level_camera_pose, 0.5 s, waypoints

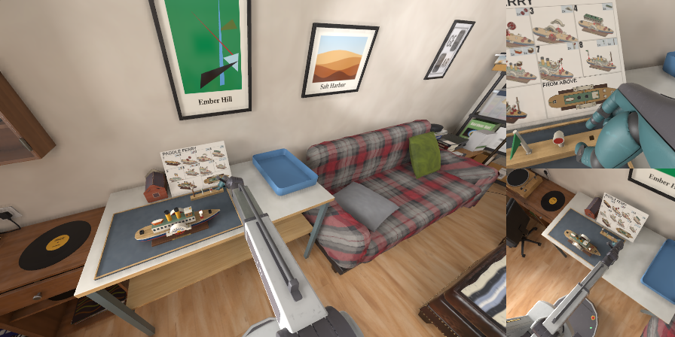R -224 733 818, -65 75 8, 10 -2 99, 8, tips 15 28 122, 15 67 123, 7 36 87, -8 31 79, -18 32 71. Base. Camera 812, 0 58 81, 100 0 0
R444683455435575508510498599008t500500500i500500500m500500500r500500500l500500500 B500500500

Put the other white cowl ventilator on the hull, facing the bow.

R431693456437577508513501599008r500500499
